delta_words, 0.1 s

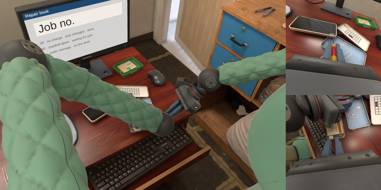R 140 777 667, -64 74 -18, -27 0 96, 13. L -26 802 701, -58 44 68, 76 1 65, 13. Base. Camera 824, 3 71 70, 100 -4 0

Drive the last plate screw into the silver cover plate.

R right 0 L left 1 up 1 away 1 close 13 B500500500
